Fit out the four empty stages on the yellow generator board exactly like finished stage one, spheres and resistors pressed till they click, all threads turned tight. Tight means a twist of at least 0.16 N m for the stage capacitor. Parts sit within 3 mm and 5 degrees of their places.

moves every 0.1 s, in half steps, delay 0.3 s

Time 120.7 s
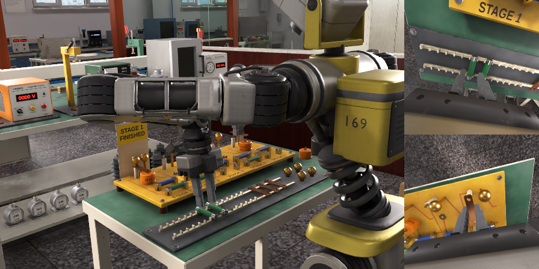C515 R531602615500600500574500567015e599546591 L501611491511599488575500567028e454534442

R500514500 L500526500
R500512500 L500520500
R500512500 L500514500
R500508500 L500508500
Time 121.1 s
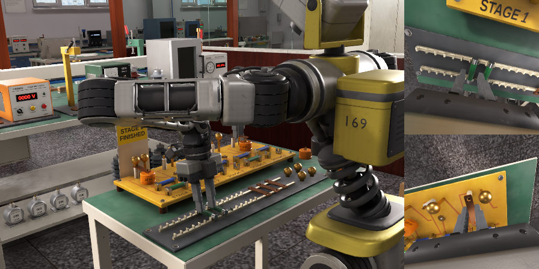C515 R531604615500600500574500567015e599547591 L500615490511599487575500567028e454537443

R500506500 L500504500
L500502500
hold
hold
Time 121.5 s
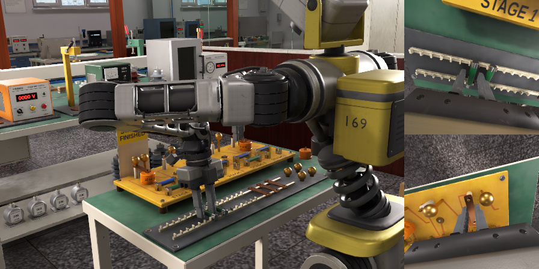C515 R531606615500600500574500567015e599548591 L500618490511599487575500567028e454538444

L500500500500500500473
hold
hold
hold
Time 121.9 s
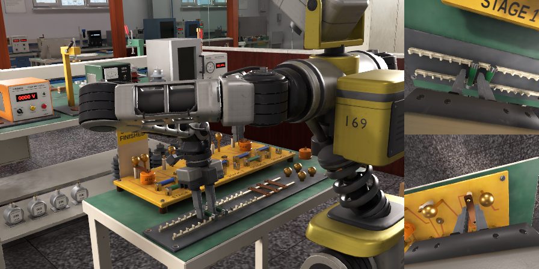C515 R531607615500600500574500567015e599549591 L500619490511599487575500567027e454538444

hold
hold
R500502500500500500510
hold
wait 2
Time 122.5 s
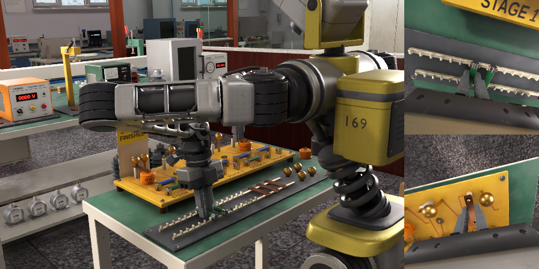C515 R531607615500600500574500567015e599549591 L500619490511599487575500567013e454538444

R500488500 L500492500
R500470500 L500476500
R513458499500492500500 L504460512500492500500
R538462494500478500500 L511448530498476499500
R563472493500460500533 L519446557498458499500
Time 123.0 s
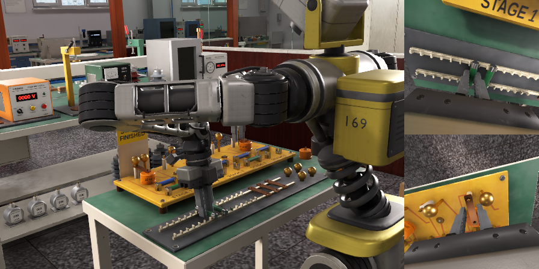C515 R531605615500600500574500567025e599548591 L500618490511599488575500567013e454538443

R583482489500444500500 L526454581500444500500e507478568
R592490486498434499500 L531466599500434500500e511478583
R598498485498432499500e599488490 L532474605500432500500
R598504485498432499500 L534480606500432500500
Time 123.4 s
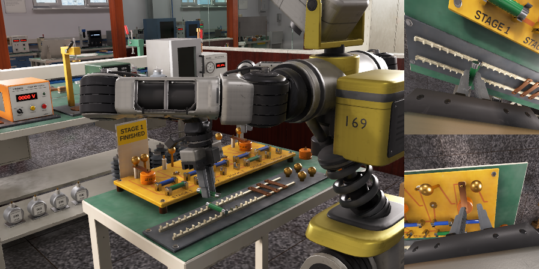C515 R540598613500600501558500581040e607545592 L503607499514598490558500581013e454534447

R597506487500432500500 L534486606503432499500
R597512487500430500500 L533494608503430499500
R595516485498430499500 L530498608502430501500
R590522486498432499500 L531502604502432501500
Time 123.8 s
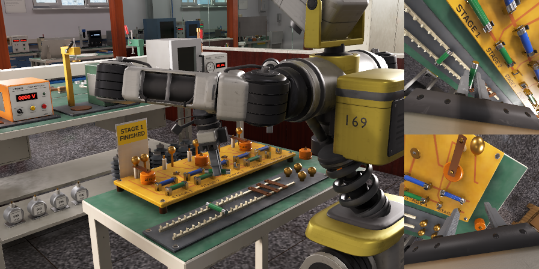C515 R561598610500600500512500599058e628543591 L510602521517598497512501599013e457530466

R578528488500432500500 L527508594502432501500
R562532492500438500500 L522514578502438501500
R543534493498450499500 L514520561503450499500
R527528497498466499500 L507522539503466499500
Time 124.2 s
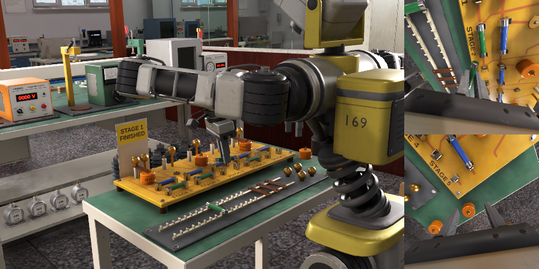C515 R581602608499600500462500592058e647542584 L517601544516599506462500593013e464531483

R511520498500482500500 L504518519500482500500
R504512501 L502512508500492500500
R502506501
R500502500501500498500
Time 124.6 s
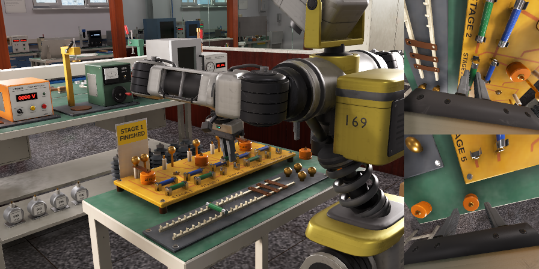C515 R589608607500600499434500575058e654542579 L519605555513598511434500575013e471533492

hold
hold
hold
R502516501 L500510500
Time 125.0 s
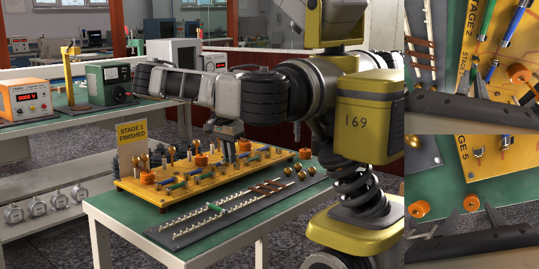C515 R589609606500600500433500574058e655542579 L520606556513598512433500574013e472534493

R502532501 L500520500
R503540499 L501524498
R502538501 L498518499e504502505
R500528500 L500516500
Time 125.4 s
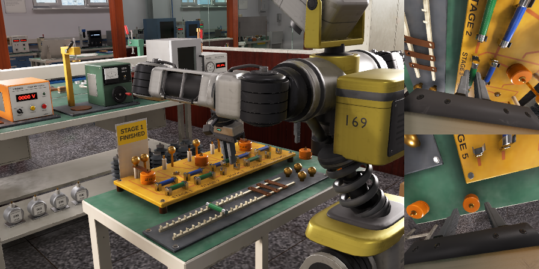C515 R589611607500600500433500574058e654542579 L520608556513598512433500574013e472534493

R500518500 L500516500
R500512500 L501520498
L498524499
R500504500 L498524499
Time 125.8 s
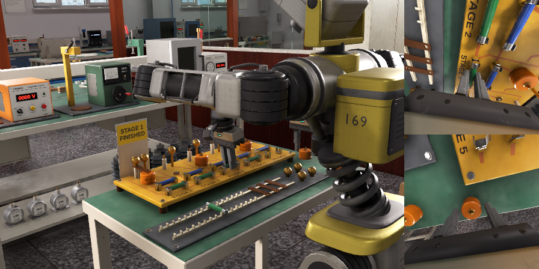C515 R590618607500600500433500574058e653543580 L520611556513598512433500574013e472535494

L499516497
L499508497
R499500502500500500460 L499502497
R499498502500500500460 L499500497
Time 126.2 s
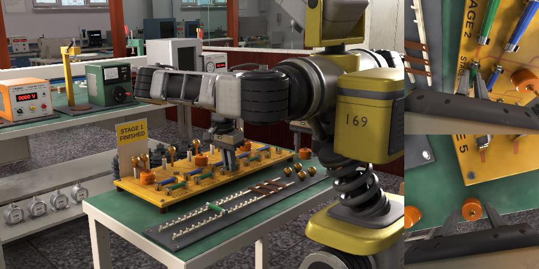C515 R590620606500600500433500574058e653544580 L520613556513598512433500574013e472537494

R500498500500500500460
R500498500500500500490
R500498500500500500490
R500498500500500500490
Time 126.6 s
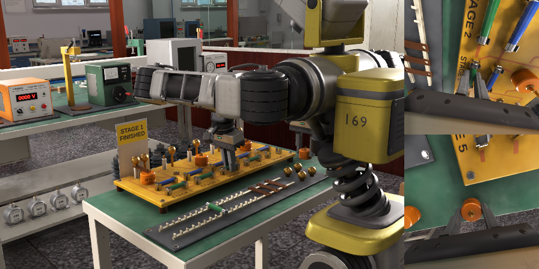C515 R590620607500600500433500574043e653544580 L520613556513598512433500574013e472537494

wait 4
L498500499500500500512
hold
hold
hold
R500492500 L500490500
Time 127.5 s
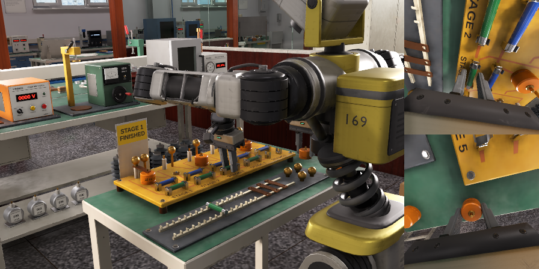C515 R590620607500600500433500574043e653544580 L519613556513598512433500574025e472537494

R500480500 L500470500
R489460495 L496450492499502502500
R473442486 L483438479499506502500
R444434476 L465436459499512502516
R418442463500502500500 L448442438498518503500
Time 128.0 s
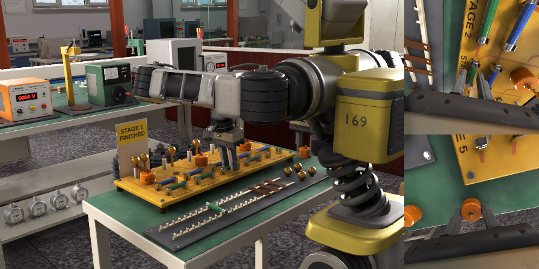C515 R590618607500600500433500574043e653543579 L519610556513598512433500574025e472535493

R401452456e429506539 L437454422495520504500
R395462452e416500541 L431466416495522504500
R392470452 L428472414496522502500e460484402
R392476452500502500500 L428478411498520503500e467486397
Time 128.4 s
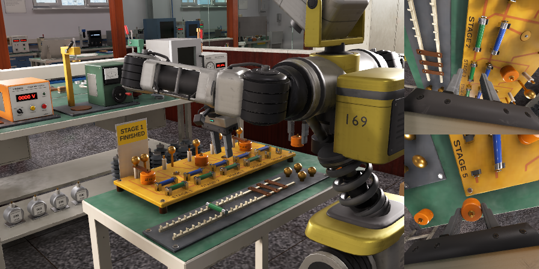C515 R581607603500600500433500574043e648543583 L514599549512599511438499578041e466528484

R390480451 L426482410497520505500e474492397
R389484450 L426488410497522505500e481502394
R389488450499502502500 L425488412497522505500e487508392
R390492451 L426492410497520505500e496512393
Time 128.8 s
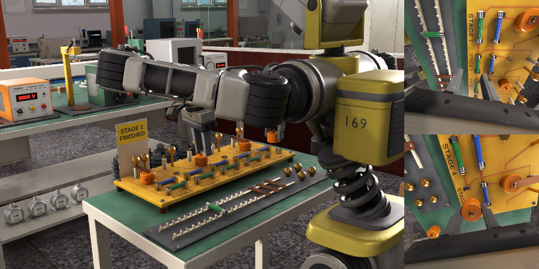C515 R556599591500600500434500575043e628543591 L498591529511599507452499588041e457524463

R390494451 L425492412497520505500e505510394
R390496451502502501500 L423494411497520505500
R389498450 L424494409497522505500
R389502450 L426496410497522505500
